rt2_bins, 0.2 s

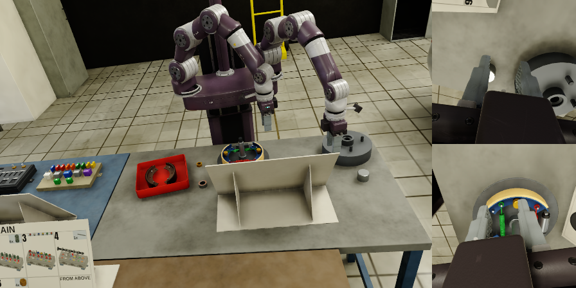R 328 111 1050, -1 0 -100, 100 -1 -1, 36. L 514 316 1025, 0 0 -100, -100 0 0, 36. Base. Camera 1503 -118 1773, -84 1 -55, 11 98 -15

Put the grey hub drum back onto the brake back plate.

0 128 128 128 128 128 128 157 128 128 128 128 128 128 158 133 172 118
